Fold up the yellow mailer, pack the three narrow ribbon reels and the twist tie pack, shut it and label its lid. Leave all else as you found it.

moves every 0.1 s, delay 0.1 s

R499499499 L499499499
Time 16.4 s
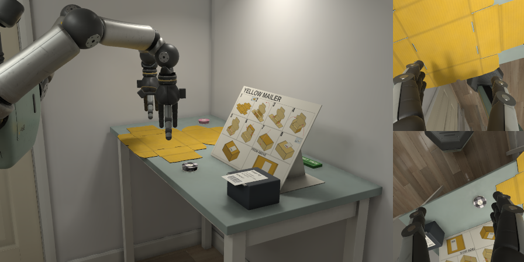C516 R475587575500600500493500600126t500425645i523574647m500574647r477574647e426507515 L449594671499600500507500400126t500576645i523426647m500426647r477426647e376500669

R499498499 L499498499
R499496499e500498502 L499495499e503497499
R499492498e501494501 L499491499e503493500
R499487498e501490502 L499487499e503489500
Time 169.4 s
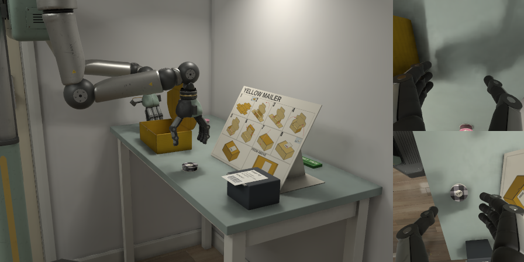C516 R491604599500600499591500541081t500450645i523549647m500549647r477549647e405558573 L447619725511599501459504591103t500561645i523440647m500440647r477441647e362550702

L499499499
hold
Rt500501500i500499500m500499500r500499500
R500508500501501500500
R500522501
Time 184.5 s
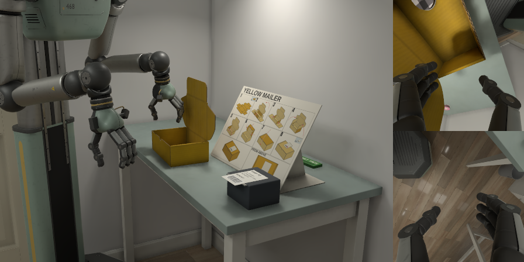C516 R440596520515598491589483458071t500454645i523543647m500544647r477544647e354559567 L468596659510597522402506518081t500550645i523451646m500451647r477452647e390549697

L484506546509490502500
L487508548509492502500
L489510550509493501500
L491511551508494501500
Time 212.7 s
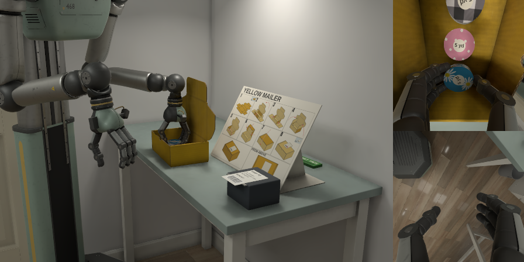C516 R440595520515598491589483458071t500454645i523543647m500544647r477544647e354559567 L478620649500600500407500464053t500536645i523476646m500466646r477473646e392554677

L499506500t500497500i500502500m500501500r500502500
Lt500501500i500499500m500499500r500499500
hold
Lt500501500i500499500m500499500r500499500
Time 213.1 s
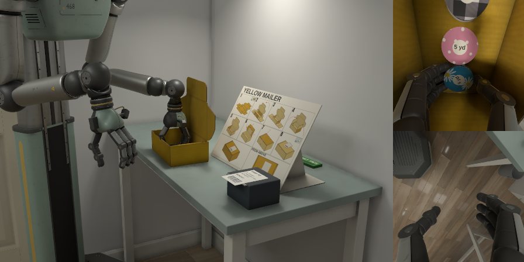C516 R440596520515598491589483458071t500454645i523543647m500544647r477544647e354559567 L478624649500600500407500464055t500538645i523475647m500465646r477472646e392554677

Lt500501500i500499500m500499500r500499500
Lt500503500i500497500m500497500r500497500
Lt500507500i500490500m500493500r500491500
Lt500509500i500485500m500490500r500486500
Lt500507500i500485500m500493500
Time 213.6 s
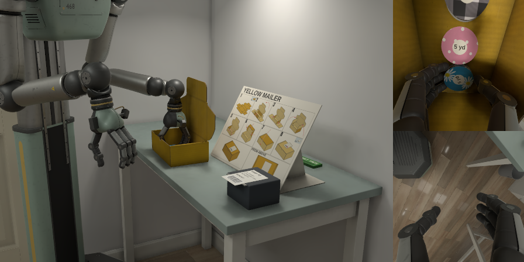C516 R440596520515598491589483458071t500454645i523543647m500544647r477544647e354559567 L478624649500600500407500464061t500541645i523471647m500462646r477468646e392554677

Lt500503500m500497500
Lt500499500m500501500
Lt500499500
hold
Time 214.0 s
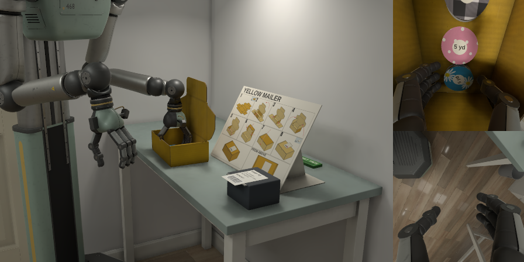C516 R440596520515598491589483458071t500454645i523543647m500544647r477544647e354559567 L478624649500600500407500464072t500546645i523457647m500456646r477457646e392554677

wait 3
L500500501
hold
L499499501
L499499501
hold
L499497500t500498500i500501500m500501500r500501500
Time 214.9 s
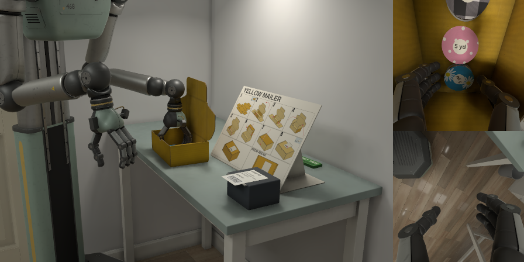C516 R440596520515598491589483458071t500454645i523543647m500544647r477544647e354559567 L478624649500600500407500464071t500546645i523457647m500456646r477457646e392554677

L500481500t500496500i500502500m500502500r500502500
L500465500t500499500i500501500m500501500r500501500
L500457500
L500456499
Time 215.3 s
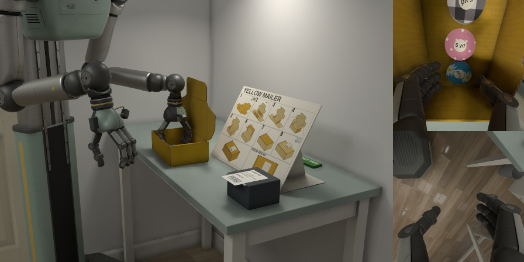C516 R440596520515598491589483458071t500454645i523543647m500544647r477544647e354559567 L478614649500600500407500464068t500544645i523458647m500457646r477458646e391554678

L501460495500499499500
L503465489501498496500
L505471478502496492500e515501525
L506478467501494488500
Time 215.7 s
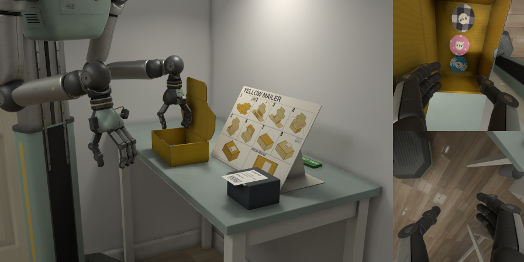C516 R440596519515598491589483458071t500454645i523543647m500544647r477544647e354559567 L478599647503600500407503462069t500544645i523458647m500457646r477458646e393554681

L507481460501493485500
L506484463501494486500
L504491478500497492500
L501497492
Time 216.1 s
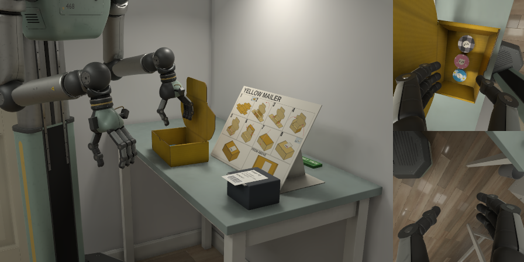C516 R440595520515598491589483458071t500454645i523543647m500544647r477544647e354559567 L480590631522597503414522455069t500544645i523458647m500457646r477458646e412553698

hold
hold
hold
hold
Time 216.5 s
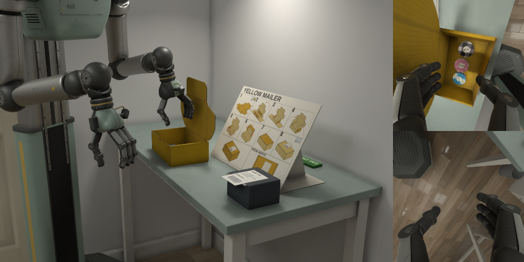C516 R440595520515598491589483458071t500454645i523543647m500544647r477544647e354559567 L481590629524597503414523454069t500544645i523458647m500457646r477458646e414553699

B502499500
B507496499
B514491498
B521487497
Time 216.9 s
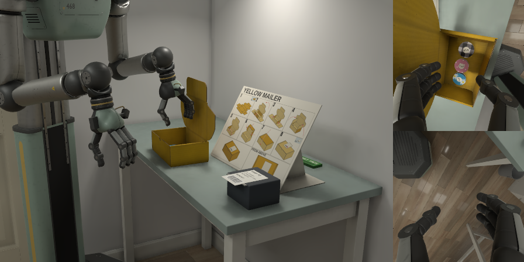C516 R441595519515598491589482458071t500454645i523543647m500544647r477544647e355559566 L481590628524597503414522454069t500544645i523458647m500457646r477458646e415553697

B529482496
B536478494
B541474494
B546472493
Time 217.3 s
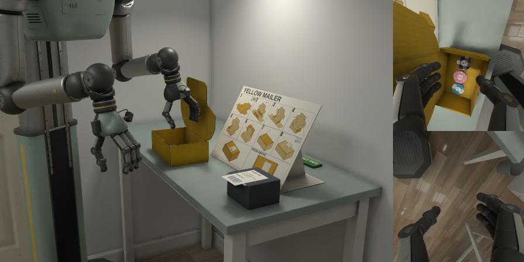C516 R446595506515598490588482457071t500454645i523543647m500544647r477544647e361559554 L488590615524597502414522455069t500544645i523458647m500457646r477458646e422553685

B551468493
B555466492
B557464491
B557464491
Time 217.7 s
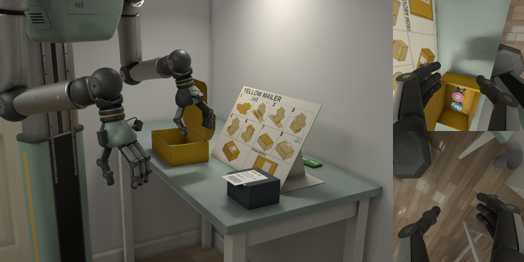C516 R455595482515598490588482455071t500454645i523543647m500544647r477544647e371559532 L500590590524597502413522457069t500544645i523458647m500457646r477458646e435553661

B560463491
B560463491
B558464491
B556465492
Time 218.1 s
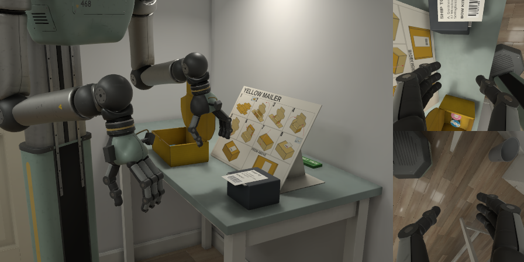C516 R465595452514598490586483452071t500454645i523543647m500544647r477544647e382559505 L513590559524597501411522459069t500544645i523458647m500457646r477458646e450553632

B554466492
B551468493
B545472493
B540475494
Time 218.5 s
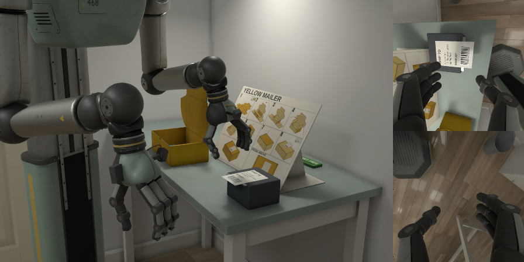C516 R473596425514598490585483450071t500454645i523543647m500544647r477544647e392559480 L524590531524597501411522461069t500544645i523458647m500457646r477458646e463553606

B534479495
B528483496
B521487497
B513492498
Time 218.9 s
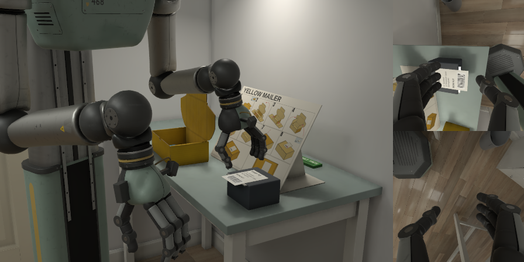C516 R479596406514598490584483449071t500454645i523543647m500544647r477544647e399559462 L531590511524597500410523463069t500544645i523458647m500457646r477458646e472553587

B506496499
hold
hold
hold
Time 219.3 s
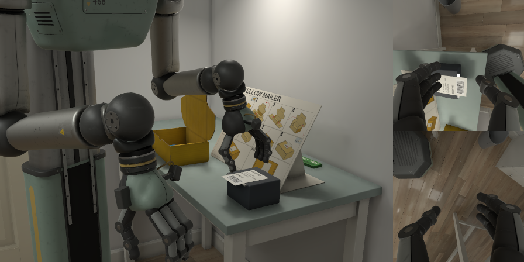C516 R480596403514598490584483449071t500454645i523543647m500544647r477544647e399559460 L532590508524597500410523463069t500544645i523458647m500457646r477458646e473553585

hold
hold
hold
hold
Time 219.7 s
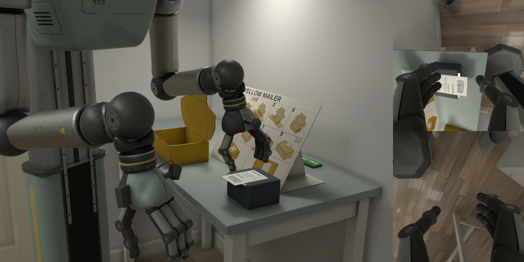C516 R480596404514598490584483449071t500454645i523543647m500544647r477544647e400559460 L532590508524597500410522463069t500544645i523458647m500457646r477458646e473553584

hold
L517491510499498495500
L537483518499497490500
L545479521499496487500
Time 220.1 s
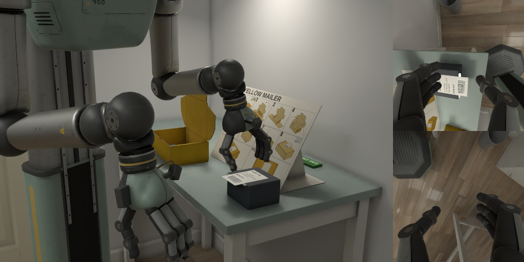C516 R480595404514598489584483449071t500454645i523543647m500544647r477544647e400559460 L535589510527596500411525462069t500544645i523458647m500457646r477458646e474553586

L544480520499496487500
L543480521499496488500
L543479521499496488500
L543479521499496487500
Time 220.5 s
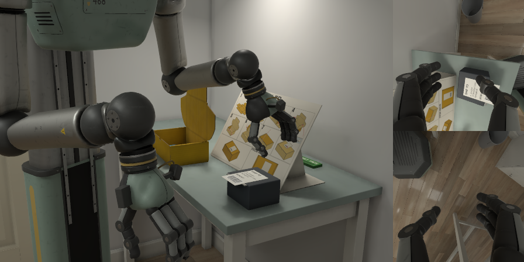C516 R480596404514598489584483449071t500454645i523543647m500544647r477544647e400559460 L555580518543590500419539456069t500544645i523458647m500457646r477458646e481550592

L542480520500496487500
L544479521500496487500
L543480521499496487500
L543479521499496487500
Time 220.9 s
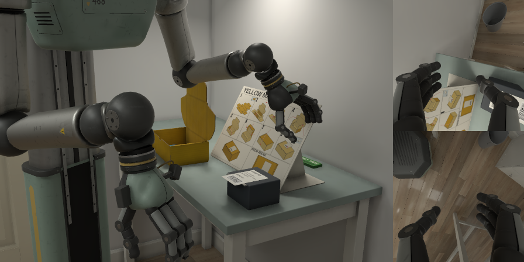C516 R480595404514598489584483449071t500454645i523543647m500544647r477544647e400559460 L574571527559581502430553451069t500544645i523458647m500457646r477458646e491545599

L543479521499496487500
L543479521499496487500
L542479520499496487500
L543479520499496487500
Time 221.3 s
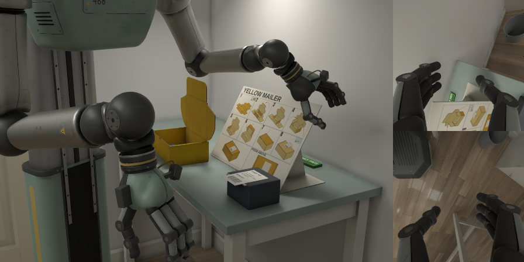C516 R480595404514598489584483449071t500454645i523543647m500544647r477544647e400559460 L594562535573568505444563446069t500544645i523458647m500457646r477458646e501536607

L542479521499496488500e526470516
L537481523499497489500e516477512
L531482526499498491500e504487509
L521486530498499494500e489500506
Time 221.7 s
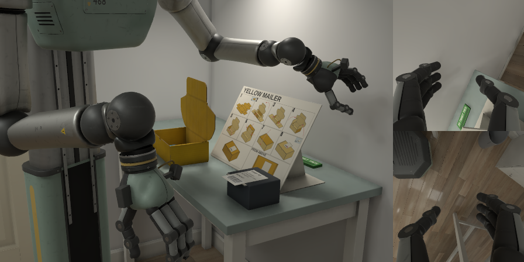C516 R480595404514598489584483449071t500454645i523543647m500544647r477544647e400559460 L614553545584554508460571442069t500544645i523458647m500457646r477458646e511523614

L512489534497500497500e476511503
L502493538497501500500e466521498
L496495543497502503500e463524493
L488497547496503506500e467521491
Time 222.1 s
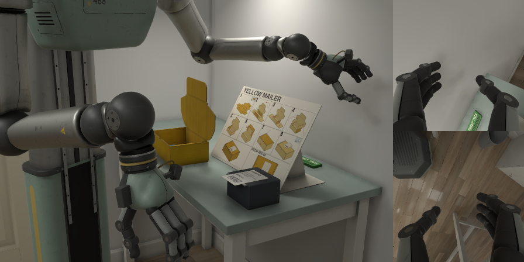C516 R480595404514598489584483449071t500454645i523543647m500544647r477544647e400559460 L620549561585552505462570439069t500544645i523458647m500457646r477458646e498531614

L483499550496504507500e474513495
L479502551496505508500e482502503
L480502546496504509500e490493509
L487500528
